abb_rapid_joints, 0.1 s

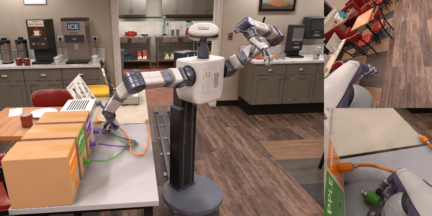R joints -51 103 -89 104 46 24 -63, -247 -543 20, -36 -31 -88, -34 92 -19, 21, tips 15 21 124, 15 72 126, 7 43 74, -10 40 66, -22 39 60. L joints 134 30 -80 112 -79 100 -96, 397 51 473, 0 0 -100, -100 0 0, 96, tips 15 12 123, 21 -106 124, 4 -106 125, -13 -107 122, -28 -104 102. Torso joints 674. Base. Camera 1227 -1285 739, -73 59 -33, 63 78 0
T_ROB_R: MoveAbsJ [-50.9,103.4,-88.6,104.3,46.0,24.5,-62.8], vmax, fine, tool0;
T_ROB_R: g_MoveTo 21.4;
T_ROB_R: Set_thumb [14.9,21.1,124.3];
T_ROB_R: Set_index [15.4,71.9,125.7];
T_ROB_R: Set_middle [6.5,43.2,74.0];
T_ROB_R: Set_ring [-10.2,40.1,65.8];
T_ROB_R: Set_little [-21.6,38.7,59.8];
T_ROB_L: MoveAbsJ [134.0,29.8,-79.8,112.4,-79.1,100.2,-96.0], vmax, fine, tool0;
T_ROB_L: g_MoveTo 96.0;
T_ROB_L: Set_thumb [15.0,12.0,123.1];
T_ROB_L: Set_index [21.1,-105.7,124.2];
T_ROB_L: Set_middle [4.0,-106.2,125.3];
T_ROB_L: Set_ring [-12.6,-106.9,121.5];
T_ROB_L: Set_little [-28.2,-104.4,102.2];
Set_torso [674.2];
Set_base [0.0,0.0,0.0];

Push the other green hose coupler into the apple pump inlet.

T_ROB_R: MoveAbsJ [-51.2,102.8,-89.9,102.6,47.6,29.5,-59.2], vmax, fine, tool0;
T_ROB_R: g_MoveTo 21.6;
T_ROB_R: Set_thumb [14.9,21.2,124.7];
T_ROB_R: Set_index [15.3,71.8,125.7];
T_ROB_R: Set_middle [6.5,42.5,73.5];
T_ROB_R: Set_ring [-10.3,40.1,65.7];
T_ROB_R: Set_little [-21.3,38.6,59.9];
